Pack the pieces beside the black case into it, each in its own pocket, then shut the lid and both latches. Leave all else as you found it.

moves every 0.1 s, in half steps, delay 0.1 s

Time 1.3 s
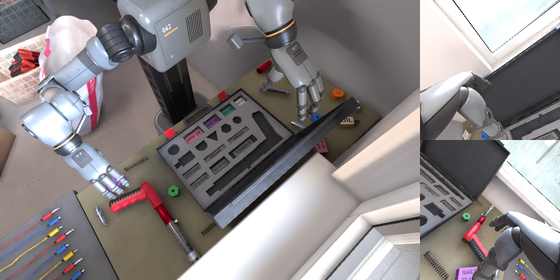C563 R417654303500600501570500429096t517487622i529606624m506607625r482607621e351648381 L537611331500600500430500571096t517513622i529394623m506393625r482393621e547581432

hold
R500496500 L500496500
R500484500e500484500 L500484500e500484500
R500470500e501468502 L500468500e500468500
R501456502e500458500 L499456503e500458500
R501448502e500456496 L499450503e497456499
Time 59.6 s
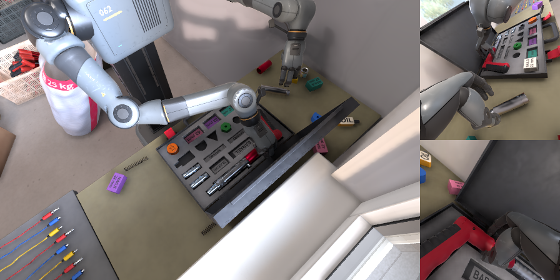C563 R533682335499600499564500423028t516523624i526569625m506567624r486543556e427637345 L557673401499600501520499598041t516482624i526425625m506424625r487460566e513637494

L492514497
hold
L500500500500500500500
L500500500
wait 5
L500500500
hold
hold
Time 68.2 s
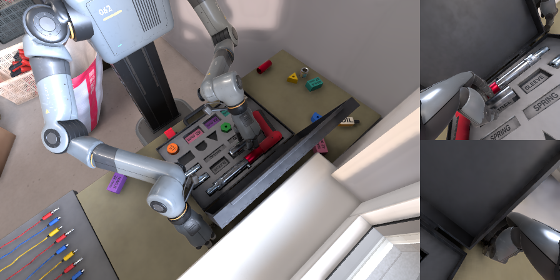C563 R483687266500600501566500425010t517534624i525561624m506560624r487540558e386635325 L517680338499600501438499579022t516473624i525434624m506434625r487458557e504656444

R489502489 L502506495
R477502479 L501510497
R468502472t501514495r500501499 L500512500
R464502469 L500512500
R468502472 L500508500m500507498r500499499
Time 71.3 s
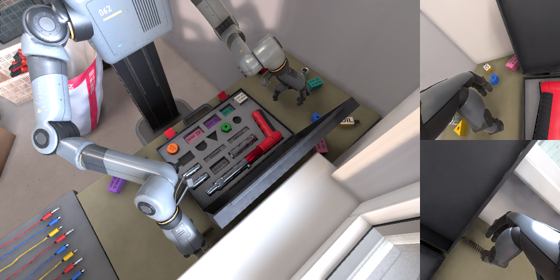C563 R478676261500600501558500418029t517524624i526569624m506570625r487540566e383632323 L564671382498600500400498509067t517495624i527411625m506411625r487460566e506655461

L594500588502454499500e514490509
L594500588501454497500e517488506
L588500582501456497500e520486501
L574500570502462499500e521486498
L554506550502474499500
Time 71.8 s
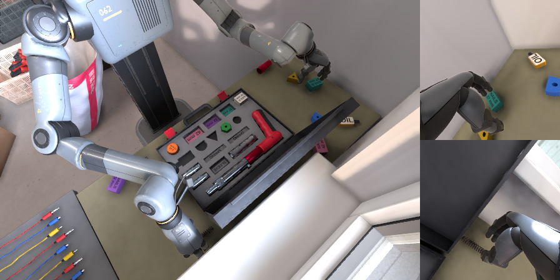C563 R478676261500600500558500418029t517524624i526569624m506570625r487540566e383632323 L588672404499600500405499469067t517495624i527411625m506411625r487460566e511652463

L533510530500484500500
L513508512
L503504503
L498502501501500497500
hold
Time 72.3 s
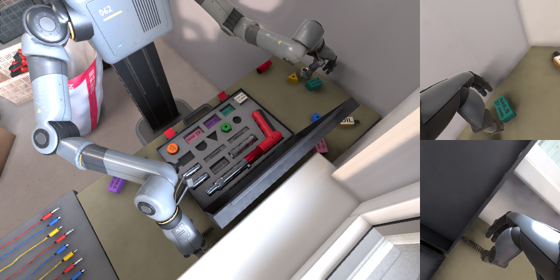C563 R478676261500600501558500418029t517524623i526569624m506570625r487540566e383632323 L593673409499600501408499462067t517495624i527411625m506411625r487460566e512651463

hold
hold
R503512501 L504512494500498500500
R503524503 L507524491
R503536503 L505534492
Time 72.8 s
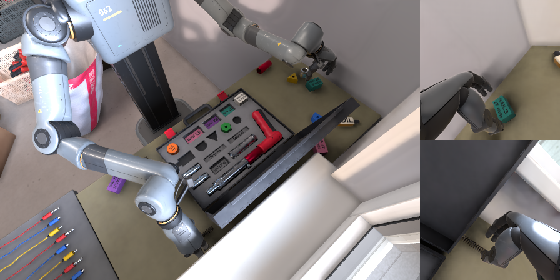C563 R478679261500600500558500418029t517524624i526569624m506570625r487540566e383633323 L593676408499600501408500461067t517495624i527411625m506411625r487460566e512652462

R503538501 L504538494t500498500i500503500m500503500
R500534500 L502534499500498500500t500496500i500505500m500505500
R500526500t500503500i500498500m500496500 L500524500t500496500i500505500m500505500
R501516502t500505500i500496500m500494500 L500516500t500496500i500505500m500505500
R500508500t500505500i500496500m500494500 L500508500t500496500i500505500m500505500
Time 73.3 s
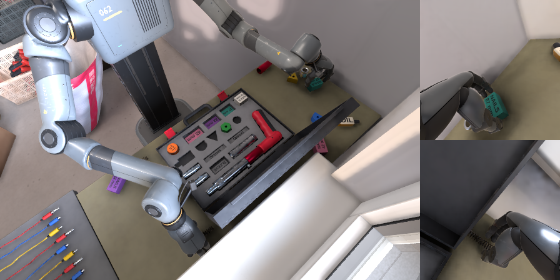C563 R479687262500600501558500418024t517527624i525567625m506567625r487540566e385635325 L594684407499600501408500460058t517491624i527417625m506417625r487460566e510653461

R500504500t500504500i500496500m500494499 L498504501t500496500i500505500m500505500
Rt500504500i500496500m500494499 L498502501t500496500i500505500m500506500
R498502501t500504500i500495500m500495500 L500502500t500501500i500505500m500501500
R500504500t500504500i500495500m500495500 Lt500497500i500501500m500501499
Rt500499500i500495500m500501500 L500502500t500490499i500502500m500503499r500500498
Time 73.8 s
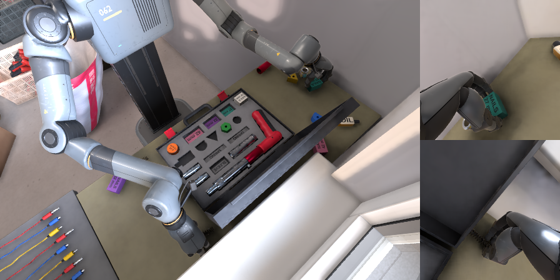C563 R479687262500600500558500418012t517531624i525561625m506559625r487540566e385635325 L594684407499600501408500460052t517490624i526422625m506421625r487460566e510653461

Rt500504499i500499500m500499499 Lt501484498i500505499m500506498r500500497
Rt501510497i500498498m500496498r500500498 Lr500500497
Rt502515496i500495498m500493498r500500497 Lt501485498i499508499m500509498r500500497
Rt502515495i500494498m500493497r500500497 Lr500500497
Rr500500497 Lr500500497
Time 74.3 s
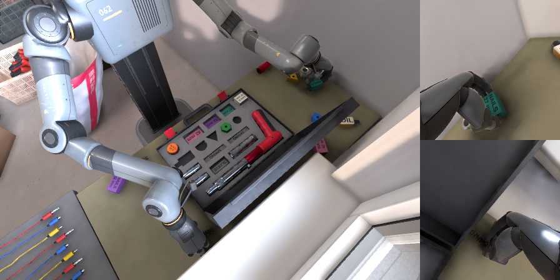C563 R479687262500600501558500418010t517533623i525560624m506559625r487540564e385635325 L594685407499600501408500460049t517487623i526422624m506422624r487460562e510653461

Ri499493498m500493497r500500497 L502502499r500500497
Rt501514496r500500497
Rr500500497 Lr500499498
hold
Rr500501498
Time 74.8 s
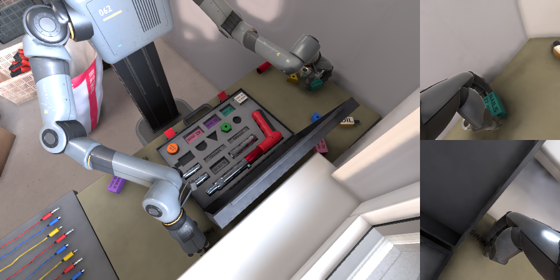C563 R479687262501600500558500418010t517533623i525560625m506558624r487541559e385635325 L594685407499600501408500460049t517488623i526423624m506423624r487459558e510653461

Lm500507499r500499499
L500494500
Rr500501499 L500482500
L499458498500504500500
L492434497500508500500
L480430493500516500500e510490515
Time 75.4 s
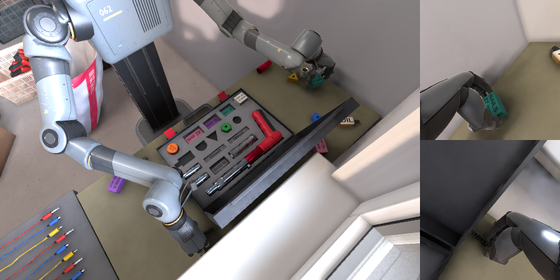C563 R479687262500600501558500418010t517533623i525560625m506558624r487542557e385635325 L593676407499600501407500463049t517487623i526423625m506422625r487458557e511652461

L463448488500532500500
L449472485500546500500
L439488481500556500500
L431496477500562500500
L429500476500564500500
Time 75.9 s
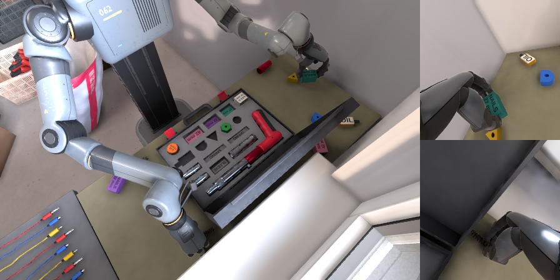C563 R479687262500600501558500418010t517533623i525560625m506558625r487542557e385635325 L579669402500600501400500506049t517487623i526423625m506422625r487458557e507653473

L429500478500564500500
L429500478500564500500
L429500476499566503500e487486550
L429502476499564503500
L429502478500564500500
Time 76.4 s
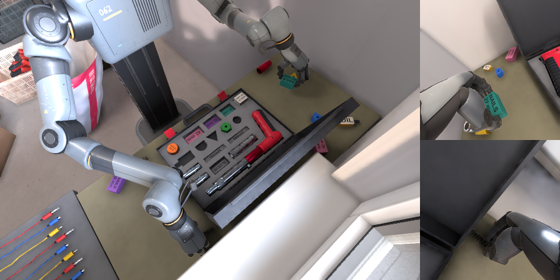C563 R479687262500600501558500418010t517533623i525560625m506558625r487542557e385635325 L559669396500600501422500563049t517487623i526423625m506422625r487458557e502651487

L429500478500564500500
L430500476499564503500
L431500477499564503500
L431500477499566503500
L429500476501566502500
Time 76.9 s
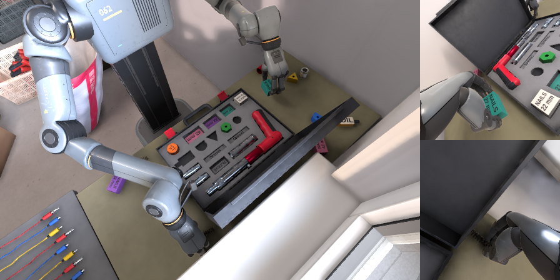C563 R479687262500600501558500418010t517533623i525560625m506559625r487542557e385635325 L540669390500600500473500596049t517487623i526422625m506422625r487458557e503645493

L430500476501564502500
L431500477501564502500
L431500477499564503500
L430500476499564503500
L430500476501564502500
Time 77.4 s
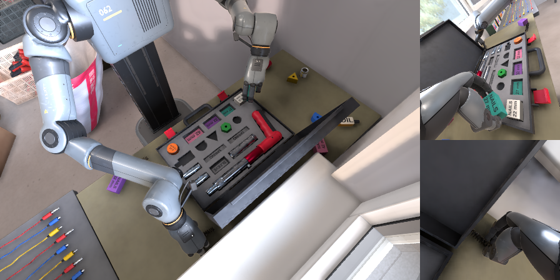C563 R479687262500600500558500418010t517533623i525560625m506559625r487542557e385635325 L520669384499600500533500594049t517487623i526422625m506422625r487458557e512641490

L430500476500564500500e531500454
L436502478500558500500e525504449
L448508482501548502500
L463518487501536502500
L480532493501520502500
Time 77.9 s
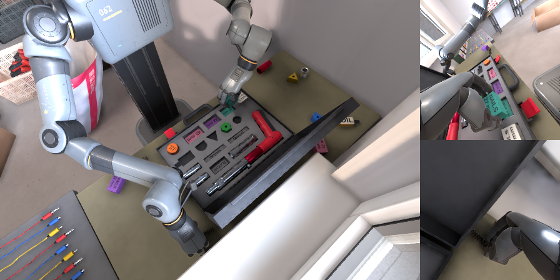C563 R479687262500600501558500418010t517533623i525560625m506559625r487542557e385635325 L504671379499600501574500567049t517487623i526423625m506422625r487458557e518641479

L492536497500508500500
L497528499500502500500
L500518500
L499508498
L499502498
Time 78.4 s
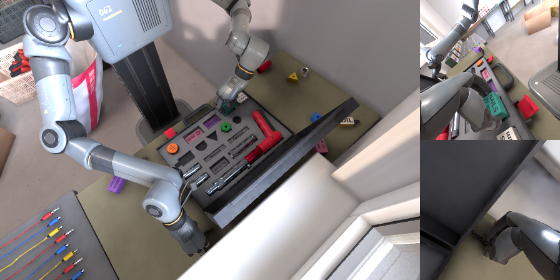C563 R479687262500600501558500418010t517533623i525560625m506559625r487542557e385635325 L503677379499600501577500564049t517487623i526423625m506422625r487458557e517643478

Rt502513496r500501499
Lt502484498r500499499
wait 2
L502506499
L504512499
L502516499
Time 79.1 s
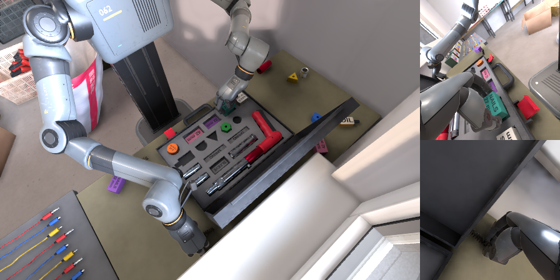C563 R479687262500600500558500418010t517533623i525560625m506558625r486543556e385635325 L504678379499600501576500564048t517487623i526422625m506422625r486457556e517643478

L500520500
L500520500
L500516500
L500508500
hold
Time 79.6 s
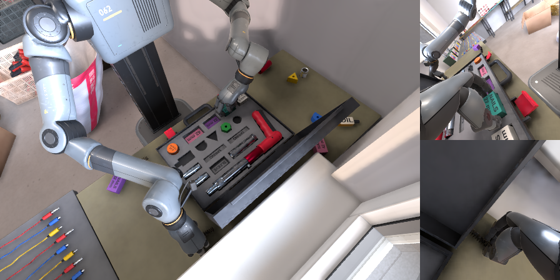C563 R479687262500600501558500418010t517533623i525560625m506558625r486543556e385635325 L504683379499600501576500564048t517487623i526422625m506422625r486457556e516644479

hold
R497496499 Lt501489499i500506499m500506499
R497488499 Lt500496500i500502500m500502500
R500476500 L500498500t500501500i500499500m500499500
R500466500 L500496500t500501500i500499500m500499500
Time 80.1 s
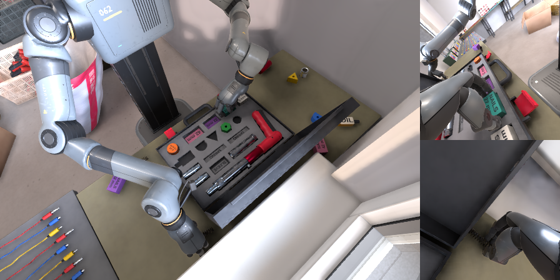C563 R479685261500600501558500418010t517533623i525560625m506558625r486543556e384635325 L504683379499600501576500564051t517488623i526421625m506421625r486457556e516644479

R487448501 L500492500t500501500i500498500m500498500
R471436503500498500500e464478486 L500486500t500502500i500498500m500498500
R444448511e437480492 L500476500t500505500i501495500m500494500r500501502
R421470524500496500500 L501468502t500503500r500501505
R417488556 L514460508500492500500t500501500r500501505
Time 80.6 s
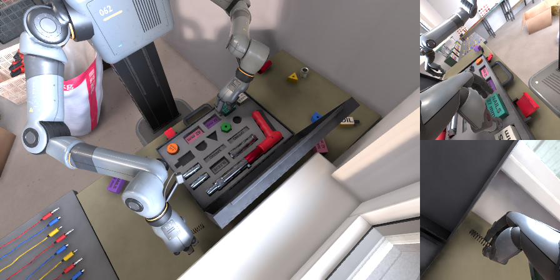C563 R467672264501600500559500420010t517533623i525560625m506558625r486543556e370631323 L504678379499600501576500565060t517493623i527416625m506415625r487458559e517642478

R424498587501496502500 L531456518500480500500t500495500i500503500m500504500r500502508
R451500611501494502500 L558470533500466500500t500494500i500505500
R482500625503494501500 L581490544500452500500t500494500i500505500m500505500e474492560
R508502630503494501500 L597498550500442500500t500495500i500505500m500505499e463494564
R523504626501494502500 L603500555500438500500t500496500e461492560
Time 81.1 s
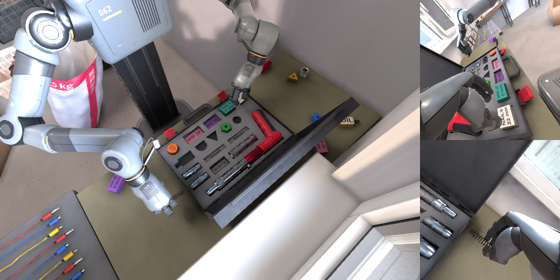C563 R457672293500600500563500422010t517533623i525560625m506558625r486543556e352633332 L521671388499600501548500588048t517486624i526421625m506421625r487460566e513639491

R535502624 L606502558502436499500i500502500e462494551
R547502621502496499500 L606502558502436499500t500499500m500501500
R559500614502494499500e557536504 L605500556501436497500t500498500i500502500m500501500
R569502606503494501500e575534501 L605500556499436498500t500492499i500505499m500504499r500500498
R583500592502494499500e595534502 L605502556500436500500t499500500i500499500m500500501r500500501
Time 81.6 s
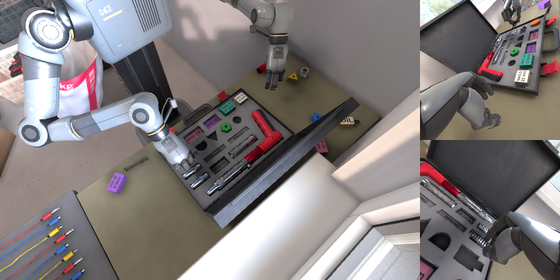C563 R470672325500600500566500425010t517533623i525560625m506558625r486543556e365643335 L550671403499600500489500599040t517481623i526425624m506424624r487460566e504639501

R593502573500494500500e605528504 L603502555502438499500i500498500r500500501
R587506537e593514502 L597504550502442499500
R573512500502498499500e566500500 L586508544500448500500t500501500
R545528484502498499500 L562512532501462497500
R520540486 L537514518501476497500
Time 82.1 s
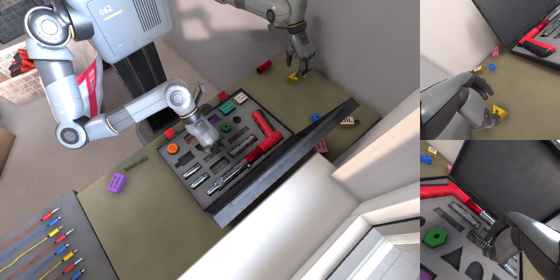C563 R491675334499600501569501427010t517533623i525560625m506558625r486543556e386646335 L574673416498600500443499582043t516483623i526423624m506423625r487460567e502641500

R505536492m500492496 L516512507
R499524496
R497512499 L499502498500500500500
R499506498
hold
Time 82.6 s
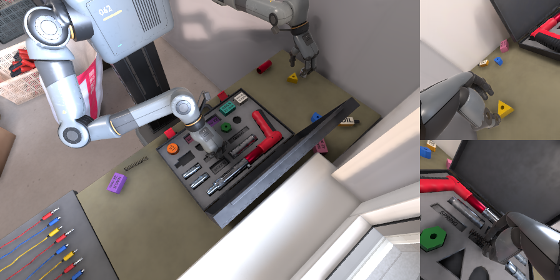C563 R492681333500600501569501428010t517533623i525560625m506558624r486543556e385647336 L576675417498600500439499579043t517483623i526423624m506423625r487460567e502642499

hold
hold
R499500496 L494512496
R498504494 L490524491
R499506496 L493532492500498500500
R499506498 L496536495t500497500i500502500m500504499
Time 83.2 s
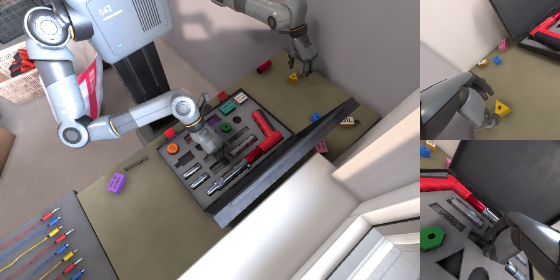C563 R492682332500600501569501427010t517533623i525560625m506558624r486543556e385647336 L575678416499600500439499579043t517483623i526423624m506423625r487460567e500643499

R500506500 L497534497t500495500i500505500m500506499
L498526501
L500516500t500496500i500504500m500505500
R500502500 L500508500t500496500i500504500m500504500
L500504500i500504500m500504500
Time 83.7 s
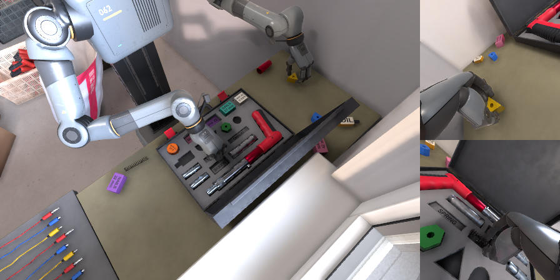C563 R492682332500600501569500427010t517533623i525560625m506558624r486543556e385647336 L574685415499600500439499579031t517477623i526429624m506430624r487460567e499645498

Lt500496500i500504500m500504500
L500502500t500496500i500504500m500504500
L500504500t500501500i500504500m500504500
Rt500513496i499493497m500493497 Lt500501500i500499500m500505500
L500502500m500505500
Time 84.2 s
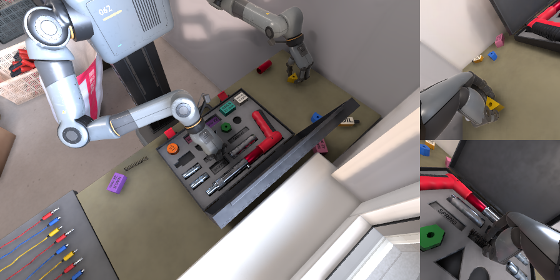C563 R492682332500600501569501427010t517533623i525560625m506558624r486543556e385647336 L574686415499600500439499579024t516476624i525434625m506436625r487460567e499645498

Lm500505500
Lm500506500
Lm500506500
Lt500498500m500502499
Lt501491499i500503500m500502498r500500499
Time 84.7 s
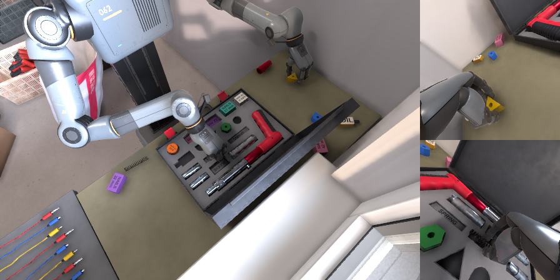C563 R492683332500600501569501428010t516533623i525560624m506558624r486543556e385647336 L574686416499600500439499579024t517477624i525432625m506442626r487460567e499645498

Rt501509498i500495499m500494498 L500498500t501486497i500506499m500504497r500500497
Rt500503499i500498499m500498499 L500486500t501483496i499508498m500507497
R500500500t500499500i500501500m500501500 L499470498t500490497i500505498m500506497r500500497
Rt500499500i500501500 L494446496500504500500t500491498r500500497
R498498501t500498500i500502500m500502500 L485428489500512500500r500500497
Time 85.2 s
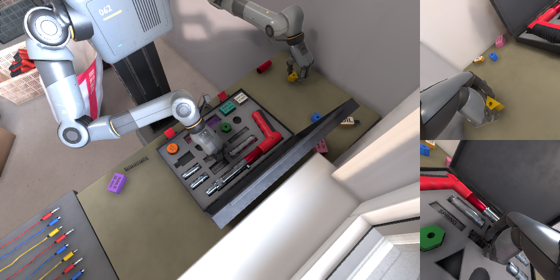C563 R492682332500600501569501427012t516531623i525561624m506560625r486543556e385647336 L574682415498600500439499579021t517474623i525433624m506441625r487460563e500643499

R498492501t500498500i500502500m500502500 L464438473500524500500i500504499r500500497
R500486500t500497500i500503500m500503500 L445458457500538500500t500489498r500500497
R500478500m500505500r500499503 L426480443500552500500
R497468499500498500500i500502500r500498506 L416494434500560500500t500488497i500505499m500506497r500499498
R487458494500490500500t501494500i501507500m500508500r500497507 L411500432500562500500t500487496i500506499m500507497r500499498
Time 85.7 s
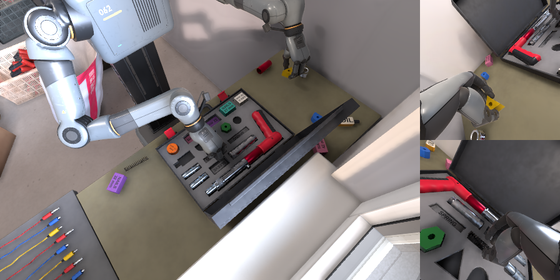C563 R491679332500600501569501428020t516528623i525564624m506565625r487542558e385647336 L560670405499600501469499595021t517474624i525433624m506441625r487460559e506639499

R470456490500478500500t501489500i501512500m500512500r500499506 L408500429500564500500t500486496m500508497
R444472483500462500500t500484500i502516500m500516500r500500504e425466471 L408500429498564501500i500507499r500499499e535502458
R425490478500448500500t500482500i502517500m500517500 L409498430499564503500e535506448
R411498475500440500500t500482500i502517500m500517500r500500502 L408498429501564502500e540506437
R406500472500436500500i501512500 L408500429500564500500
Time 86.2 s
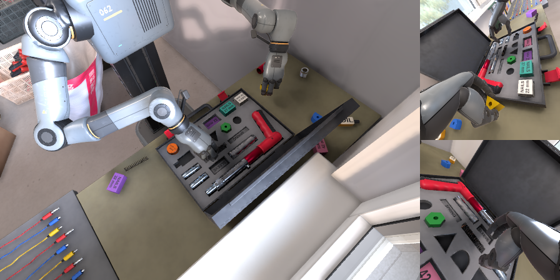C563 R478671328500600500589500454060t517509624i527585625m506585625r487541566e363636329 L535670386499600501528499596020t517473623i525433625m506441625r487458557e516639487

R403500471500434500500 L408500429498564501500
R406500472503434501500 L410500430499562503500
R406500472503434501500 L410500430499562503500
R404500469500436500500 L411500432500564500500
R404500469500436500500 L411500432500564500500
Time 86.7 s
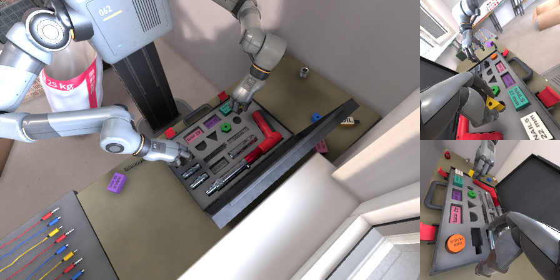C563 R452672320500600500599500515078t517499624i528594624m506594625r487541567e339607328 L510670366499600501578500562020t517473623i525433625m506441625r487458557e524640461

R404500469501436502500 L412500433498560501500
R405498470503434501500 L424504442498552501500
R405498470503434501500 L441510454501540502500
R404500473503434501500 L463524471501526502500
R406500474503436501500 L482536486498512501500
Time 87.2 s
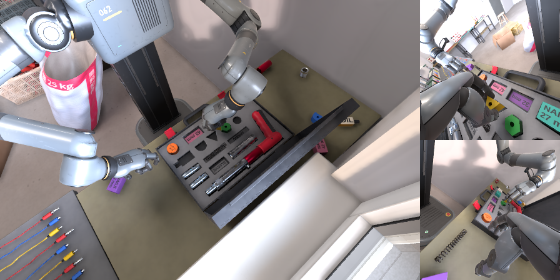C563 R426671312501600500572500569078t517499624i528594624m506594625r487541567e334596330 L490672351499600502598500518020t517473623i525433625m506441625r487458557e522639436

R411500475501440502500 L494532496
R420500477501446504500 L500522500500500500500t500491498i500505498m500506497r500499499
R440504483501460504500 L501514502
R463508488501476502500 Li500505499m500506498
R483508494501488502500 Li500504499
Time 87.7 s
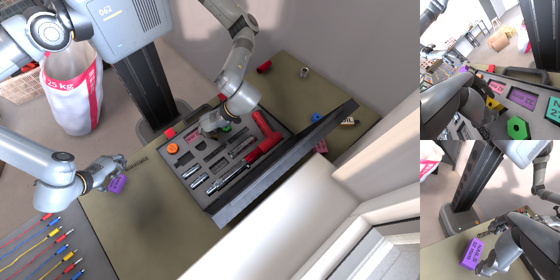C563 R406672307501600501533499595078t517499624i528594624m506594625r487541567e334595331 L489678350499600502599500515021t517474623i525433624m506441625r486457556e521640436

hold
hold
hold
R498512501500498500500 L501506497
R497526499500496500500 L503510497500502500500
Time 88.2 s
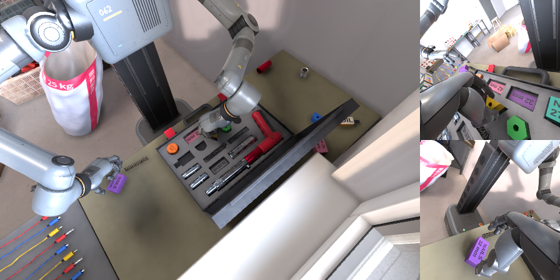C563 R405673306501600501529499596078t517499624i528594624m506594625r487541567e335597330 L489678350499600502599500515021t517474623i525433624m506441625r486457556e521640436

R497534499 L501514497
R499538498t500503500i500496500m500498500 L500518500
R500534500t500505500i499494500m500495500 L500518500
R500524500t500505500i499494500 L500514500
R500514500t500505500i499494500m500495500
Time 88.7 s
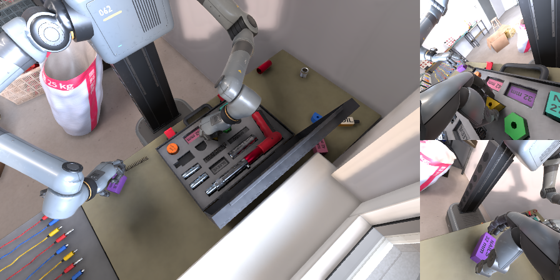C563 R404682306501600501528499596070t517503624i527589624m506590625r487541567e336603330 L489683349499600502599501514021t517474623i525433624m506441625r486457556e520641436

R500508500t500505500i499494500m500495500 Li500505499
R500504500t500505500i499494500m500495500
R500502500t499500500i500501500m500495500 Lm500506497
R500502500t500499500i500501500m500499500
R500504500t501506500i500497500m500498499r500500499
